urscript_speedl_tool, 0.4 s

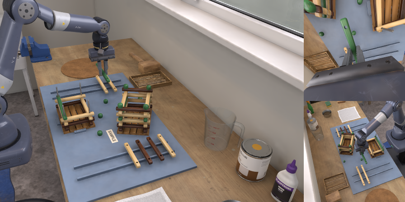R -216 625 1249, 0 100 1, -91 1 -41, 15. Base. Camera 794, 1 53 85, 100 -2 0

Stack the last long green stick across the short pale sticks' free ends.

speedl(in_tool([0.160, 0.153, -0.018, 0.00, 0.00, 0.00]), a=5)
rq_move(255)
set_base([0.000, 0.000, 0.000])
